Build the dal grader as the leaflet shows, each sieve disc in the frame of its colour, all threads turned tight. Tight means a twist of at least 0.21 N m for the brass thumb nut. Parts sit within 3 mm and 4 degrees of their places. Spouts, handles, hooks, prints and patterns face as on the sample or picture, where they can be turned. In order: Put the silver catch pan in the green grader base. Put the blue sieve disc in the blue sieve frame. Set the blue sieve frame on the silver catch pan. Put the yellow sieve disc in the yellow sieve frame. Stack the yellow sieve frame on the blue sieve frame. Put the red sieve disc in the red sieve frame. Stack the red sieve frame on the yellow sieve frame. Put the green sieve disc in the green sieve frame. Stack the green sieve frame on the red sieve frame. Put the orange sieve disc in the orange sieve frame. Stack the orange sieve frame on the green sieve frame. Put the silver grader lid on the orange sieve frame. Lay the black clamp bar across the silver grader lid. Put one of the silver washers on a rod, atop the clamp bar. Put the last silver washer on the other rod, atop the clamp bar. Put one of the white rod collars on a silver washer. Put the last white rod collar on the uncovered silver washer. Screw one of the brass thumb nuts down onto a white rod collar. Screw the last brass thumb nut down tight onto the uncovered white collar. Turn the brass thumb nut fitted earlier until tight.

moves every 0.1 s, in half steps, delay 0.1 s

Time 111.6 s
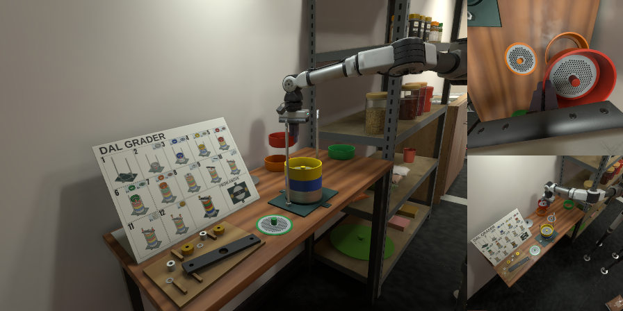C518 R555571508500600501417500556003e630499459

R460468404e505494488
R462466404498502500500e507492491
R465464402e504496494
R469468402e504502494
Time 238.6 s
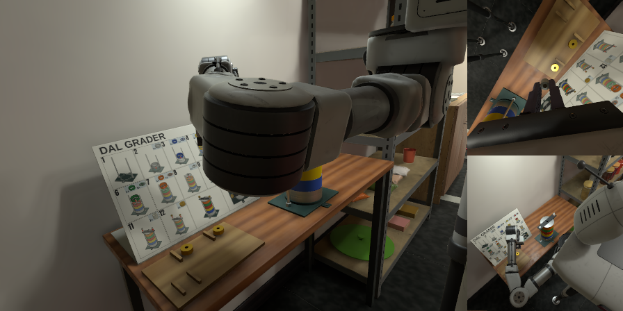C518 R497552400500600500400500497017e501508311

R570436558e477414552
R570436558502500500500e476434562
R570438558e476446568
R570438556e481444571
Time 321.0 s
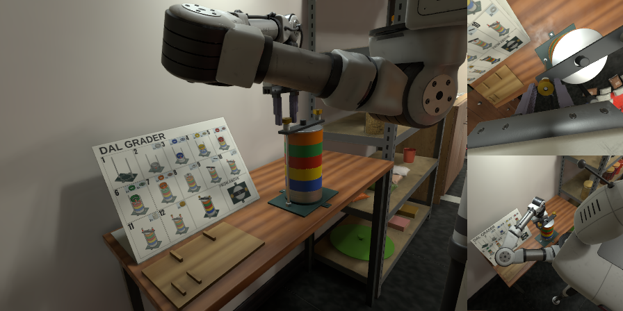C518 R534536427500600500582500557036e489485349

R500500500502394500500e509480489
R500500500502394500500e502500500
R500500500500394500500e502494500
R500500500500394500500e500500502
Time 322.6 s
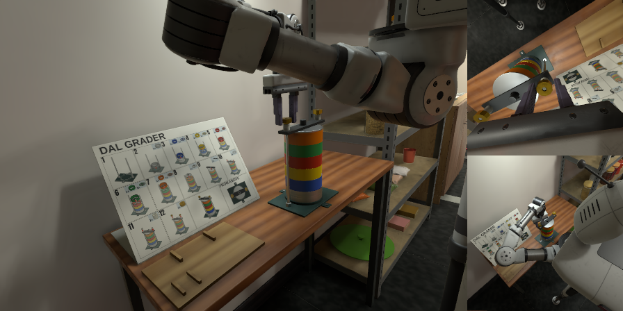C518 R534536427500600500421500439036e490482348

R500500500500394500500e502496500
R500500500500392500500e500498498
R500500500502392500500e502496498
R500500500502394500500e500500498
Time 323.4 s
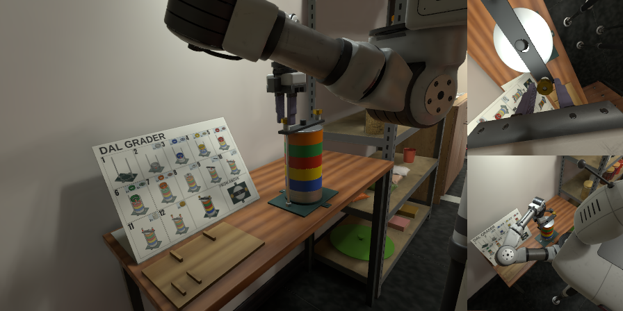C518 R534536427500600500554500416036e492478348

R498500500500484500500
R500500500
R502500500500500500500
hold
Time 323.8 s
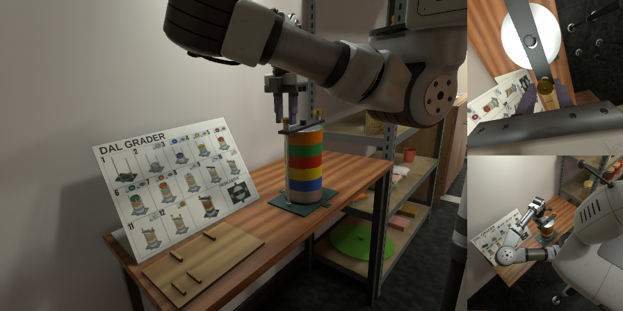C518 R534536427500600500560500420036e491480348

R498500500500500500464
hold
hold
hold
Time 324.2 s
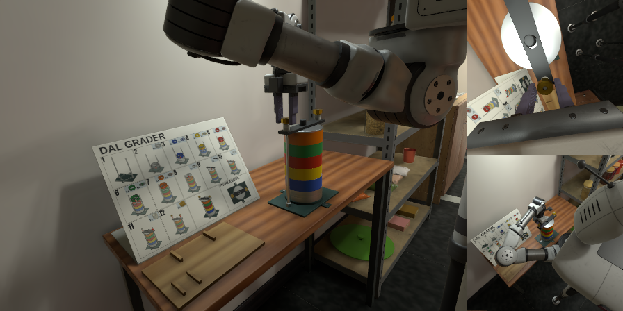C518 R534536427500600500560500420034e491480348

hold
hold
R500500500500502500500
R500500500500522500500
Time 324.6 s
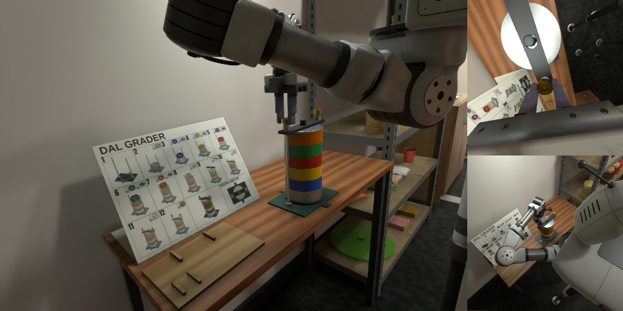C518 R534536427500600500559500420028e491480348

R500500500500548500500
R500500500500574500500
R502500500500594500500
R502500500500604500500
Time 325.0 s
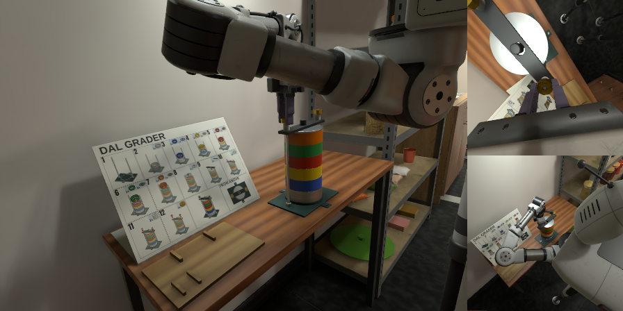C518 R534536428500600500512500401027e488489351

R502500500500606500500e491528511
R502502498498606500500e496510504
R502502498498608500500e502494500
R502502498498608500500e498506502
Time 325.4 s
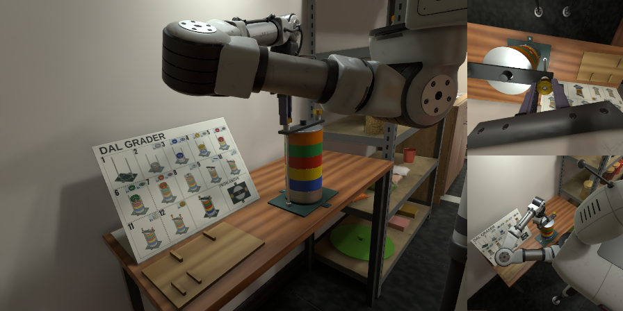C518 R534536428500600501437500422027e486493352

R502502496498606500500e500502502
R500502496498606500500e500500500
R500502496498608500500e500500500
R500502496498608502500e502492498
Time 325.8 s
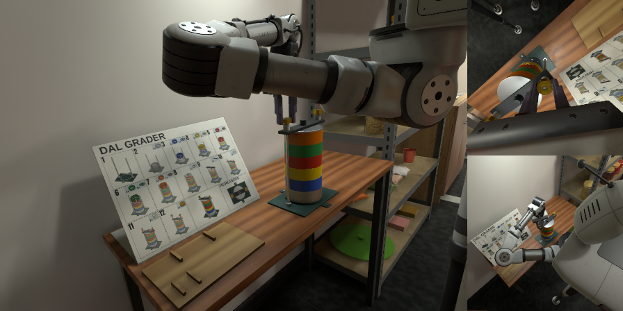C518 R534536428500600501400501491027e486494353

R500502496498606502500e500498500
R498502496498606502500e502494500
R498502496498606502500e500496496
R496502496498606502500e500498498
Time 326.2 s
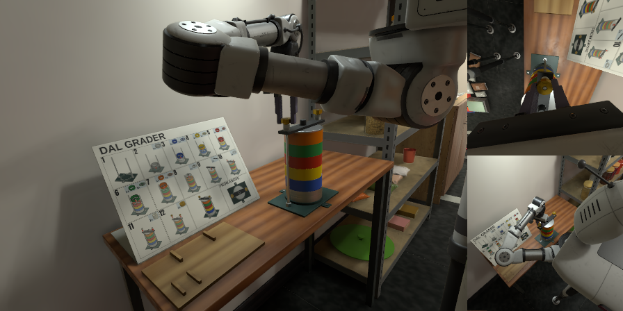C518 R535536428501600500424500565027e486493352

R496502496498608502500e502492496
R496502496500606502500e500504500
R496502496500606502500e500504500
R496502498500606502500e498506500
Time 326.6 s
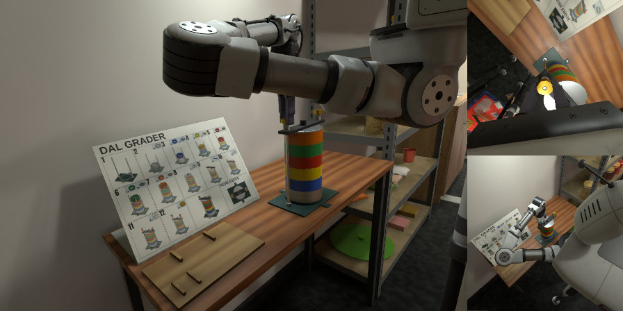C518 R535536428501600500494500600027e486494353

R494502498500606502500e502496498
R494502498500606502500e504492496
R494502500500606502500e502496498
R496502500500606502500e502494498
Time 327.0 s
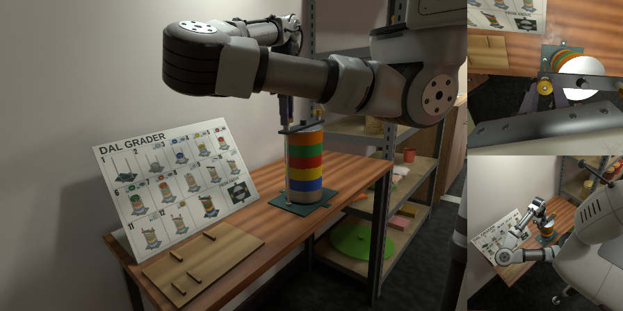C518 R535536427501600500567500574027e486493352

R496502500500606502500e500500500
R496502500500608502500e502496498
R496502502500606502500e496512504
R498502502500592502500
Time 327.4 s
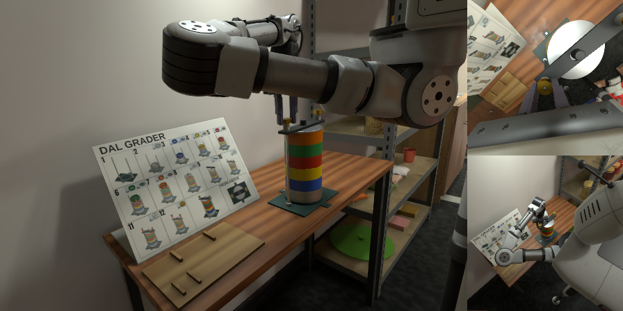C518 R535536427500600500600500504027e486494353

R498502502500574500500e491534515
R498502502500544500500
R498502502500516500500
hold
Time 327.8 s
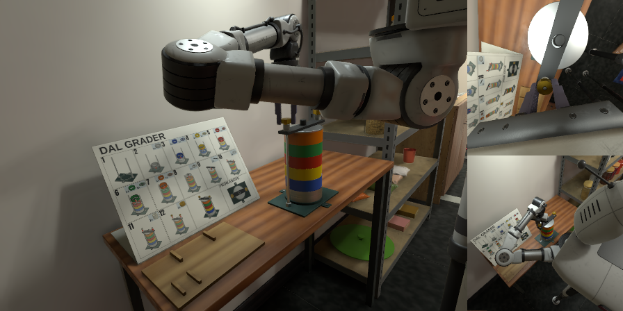C518 R534536427500600500595500468027e485499355

hold
R500500500500500500500
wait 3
R500500500500500500510
R500500500500500500509
hold
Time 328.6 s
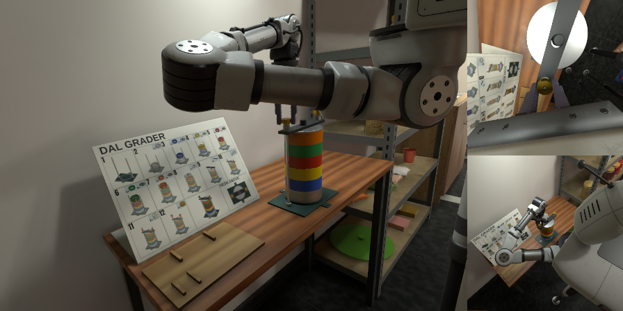C518 R534536427500600500595500467029e485499355

hold
R500500502500492500500
R500500502500470500500
R500502500500444500500e507470486
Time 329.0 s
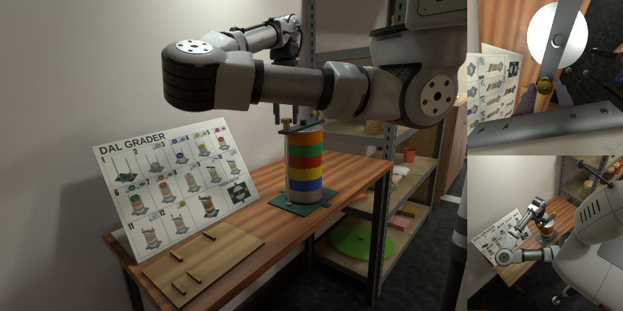C518 R534536427500600500596500472036e485498355

R500500500500418500500
R500500500500402500500e515450479
R498500500502394502500e521442477
R500500500502394502500e523440476
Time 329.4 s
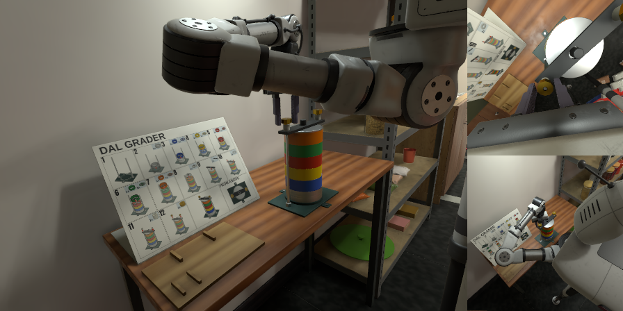C518 R534536428500600500594500535036e488487350

R500500500500394500500e513466487
R500500500500394498500e508484493
R500500500502394500500e500500498
R500498500502392500500e502498500
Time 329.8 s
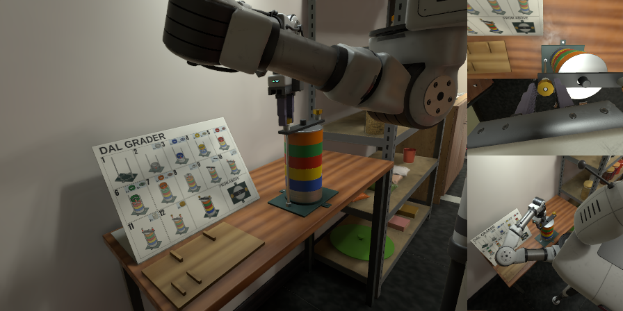C518 R534536427500600500540500591036e490482348

R500500500500392500500e502496500
R500500500500394500500e500500502
R500500500500394500500e496506502
R500500500500394500500e498502502
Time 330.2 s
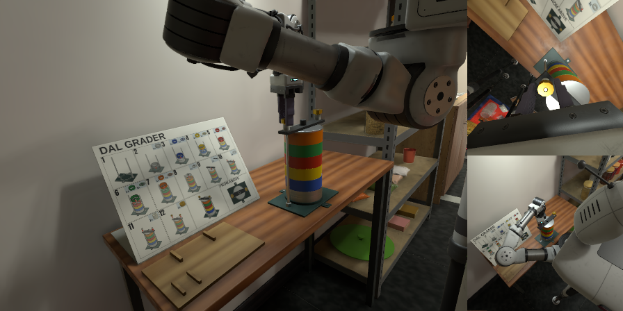C518 R534536427500600500462500593036e490482348

R500500500500394500500e498504502
R500500500500394500500e502496498
R500500500500392500500e500500500
R500500500502392500500e500500496
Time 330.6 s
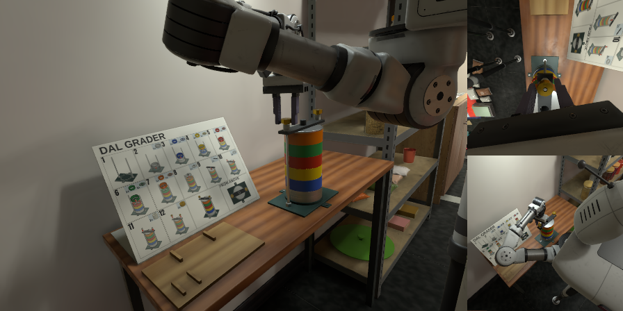C518 R534536427500600500407500538036e490482349

R500500502502394500500e500498496
R500500500500394500500e500498500
R500500500500394500500e502494500
R500500500500394500500e500500500
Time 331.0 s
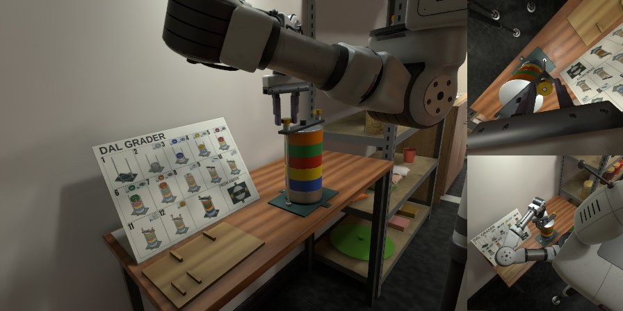C518 R534536427500600500408500460036e491481348

R500500500500394500500e494510502
R500500500502392498500e500504500
R500500500502392500500e500502498
R500500500500394500500e500498500
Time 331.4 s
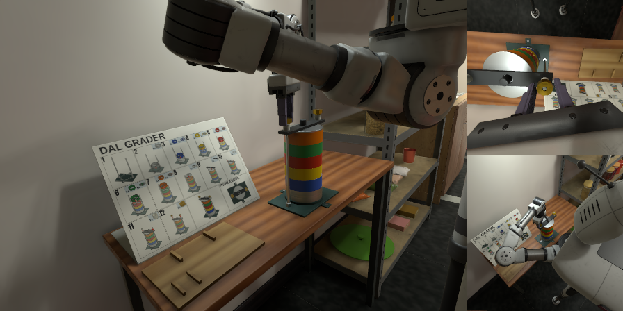C518 R534536427500600500465500406036e490482348

R500500500500394500500e502494500
R500500500500398500500
R500500500502412500500
R500500500502434500500e510484493
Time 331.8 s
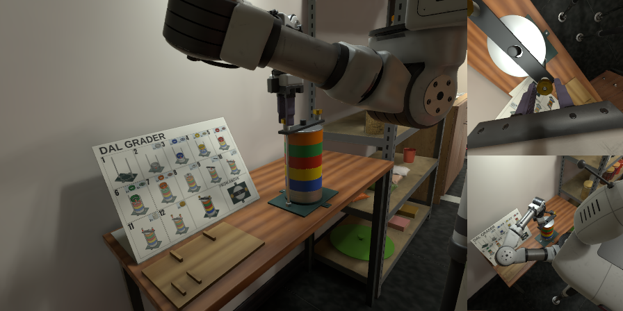C518 R534536428500600500540500408036e493477347

R500500500500464500500
hold
hold
R500500498500502500464
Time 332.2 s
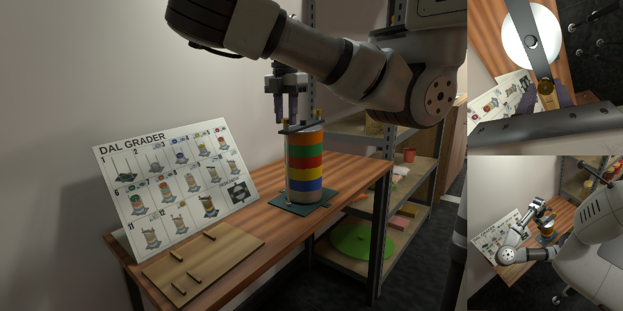C518 R534536428500600500560500420036e493477347

hold
R500500500
hold
hold
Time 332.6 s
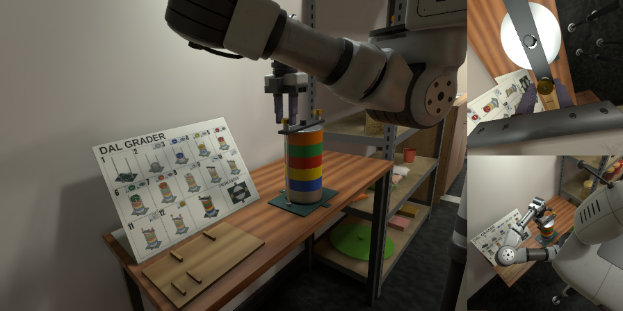C518 R534536427500600500560500420029e493477347

hold
hold
R500500500500516500500
R500500500500542500500
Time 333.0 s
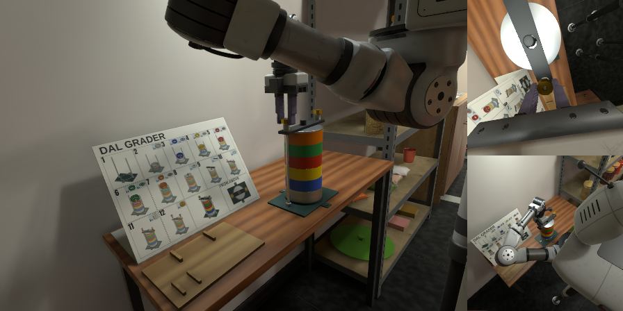C518 R534536427500600500556500417028e492478347

R500500500500570500500
R500500500500590500500
R502500500498602500500
R502502500498606500500
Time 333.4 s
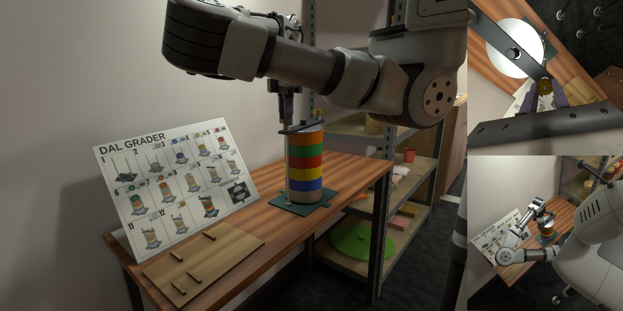C518 R534536428499600500496500400027e488489351

R502502500498606498500e491526511
R502502498498606498500e496512504
R500502498498606500500e500500502
R500502498498608500500e498504502
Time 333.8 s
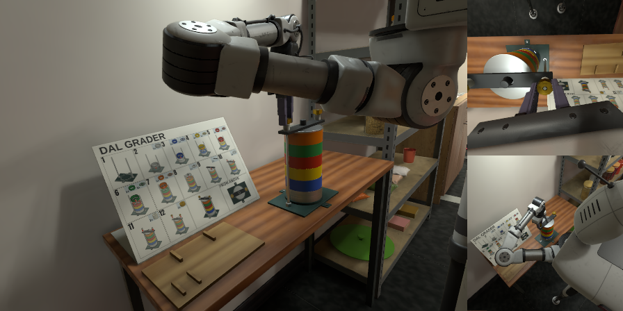C518 R534536428500600500426500433027e486493352

R500502496498606500500e500500500
R500502496498606500500e502494498
R500502496498606502500e500500502
R500502496498608502500e502492498
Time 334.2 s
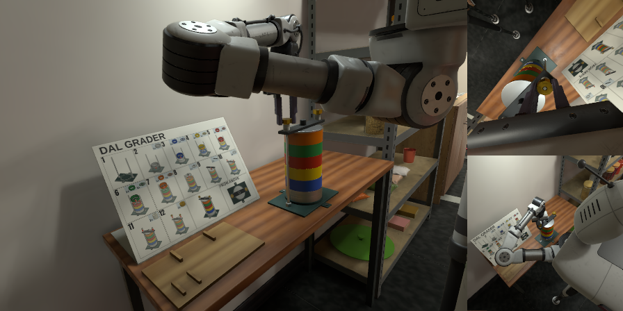C518 R535536428500600501400500506027e486493353

R498502496498608502500e498504502
R498502496498606502500e498504500
R498502496498606502500e498504500
R496502496498606502500e502494496
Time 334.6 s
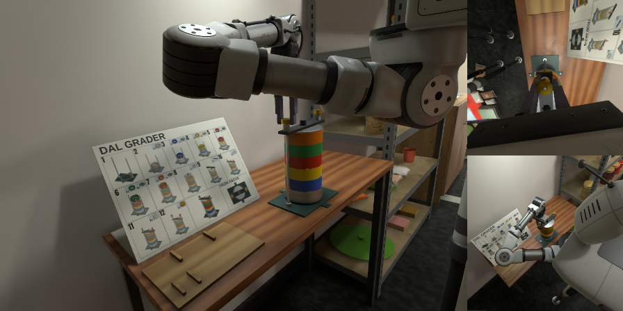C518 R535536428500600500435500576027e486494353

R496502496498606502500e502492494
R496502498500606502500e502498500
R496502498500608502500e502494496
R496502498500608502500e500504502
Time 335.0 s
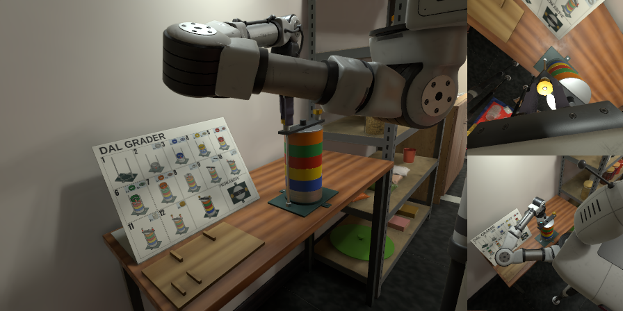C518 R535536428500600500508500600027e486493352

R496502498498588502500e496510502
R496502500498560500500e502492498
R496502500500542500500
R496502500500536502500e498504500
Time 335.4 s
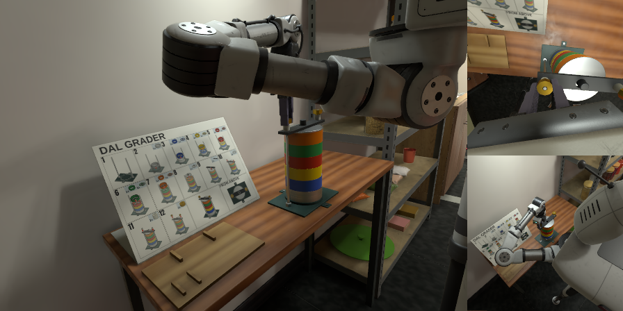C518 R535536427501600500555500583027e486494352

R496502500500536502500
R496502500500536502500e500502502
R496502500500536502500e506484494
R496502500500536502500e503486492
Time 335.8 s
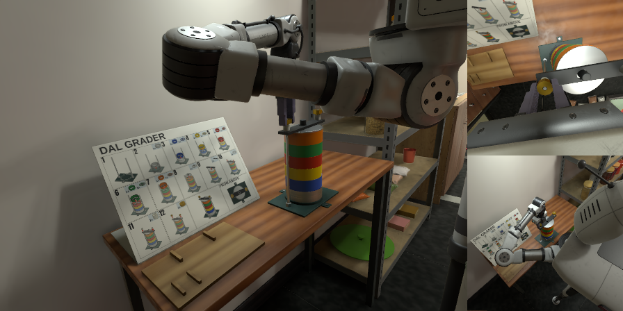C518 R535536427500600500575500566027e486493352

R496502500500538502500
R496502500500538502500
R496502500500536500500e500504502
R496502502500536500500e506482494
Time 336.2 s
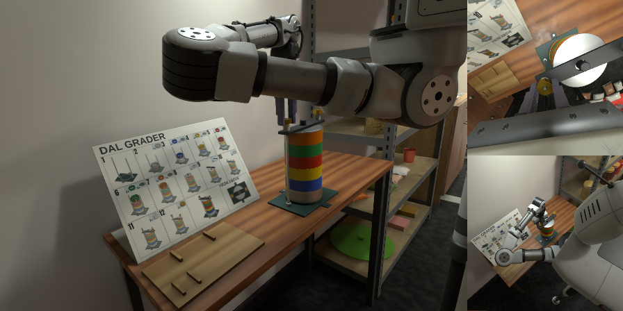C518 R535536427500600500590500544027e486495353

R498502502500536502500e504484496
R498502502500536502500
R498502500500538502500
R498502500500538500500e496516506
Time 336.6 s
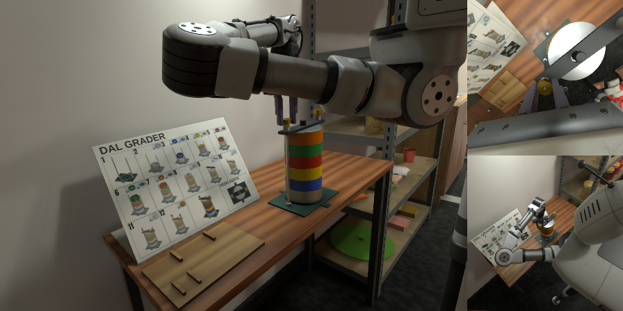C518 R535536427500600500598500519027e486495353

R500500500500492500500
hold
hold
hold
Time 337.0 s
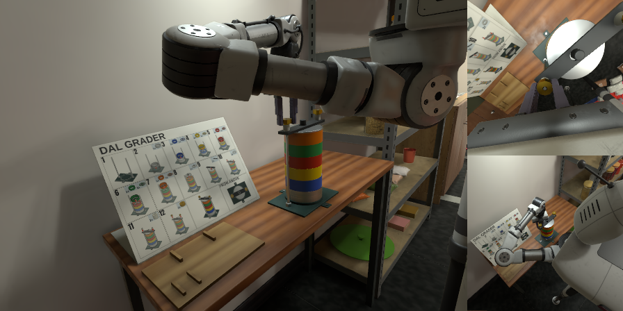C518 R535536427500600500598500521027e486494353

hold
R500500500500498500515
hold
hold
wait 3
